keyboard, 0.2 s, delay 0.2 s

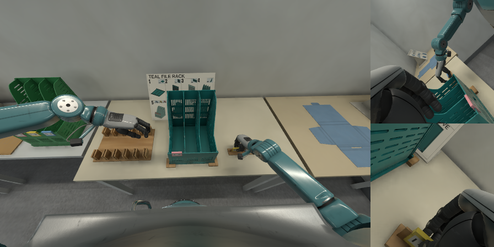R 290 630 303, 0 100 0, -3 0 100, 3, tips 15 38 124, 21 56 125, 4 56 125. L -169 410 253, 31 95 6, -95 31 -8, 18, tips 15 -31 124, 21 -63 125, 4 -63 125. Base. Camera 680, 0 80 60, 100 0 0

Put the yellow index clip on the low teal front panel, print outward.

R> r22 x3
